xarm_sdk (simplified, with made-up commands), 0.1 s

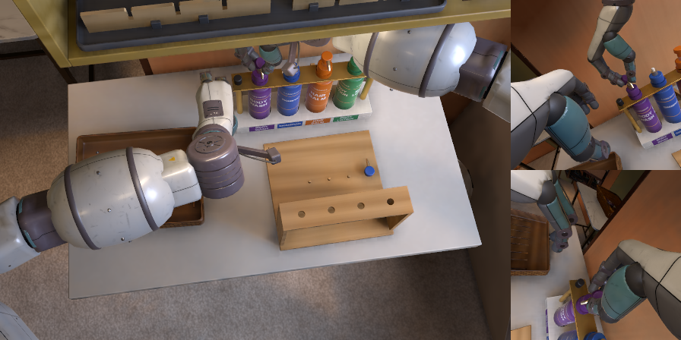R 836 3 264, 1 -3 -100, 60 80 -2, 12, tips 21 37 153, 29 67 154, 6 72 154. L 721 94 277, 31 2 -95, -95 -5 -31, 67, tips 22 -14 153, 30 -102 155, 6 -102 154. Base. Camera 263 77 1195, 33 -4 -94, -13 -99 0
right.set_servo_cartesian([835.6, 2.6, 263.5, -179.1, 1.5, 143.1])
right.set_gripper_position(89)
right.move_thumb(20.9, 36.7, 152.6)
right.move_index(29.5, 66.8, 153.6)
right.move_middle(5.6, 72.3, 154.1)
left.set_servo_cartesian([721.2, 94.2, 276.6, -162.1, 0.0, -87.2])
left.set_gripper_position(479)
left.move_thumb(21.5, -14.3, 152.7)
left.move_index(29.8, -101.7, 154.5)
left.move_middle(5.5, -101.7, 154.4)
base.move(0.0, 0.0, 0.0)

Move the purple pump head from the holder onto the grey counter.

right.set_servo_cartesian([838.4, 2.9, 263.5, -177.7, 1.1, 143.1])
right.set_gripper_position(3)
right.move_thumb(22.9, 60.7, 144.6)
right.move_index(28.9, 55.8, 149.3)
right.move_middle(6.5, 61.9, 148.8)
left.set_servo_cartesian([721.1, 94.5, 276.6, -162.1, 0.1, -87.2])
left.move_thumb(21.5, -13.9, 152.8)
left.move_index(29.7, -102.3, 154.3)
left.move_middle(5.6, -102.4, 154.1)
base.move(0.1, 0.0, 0.0)
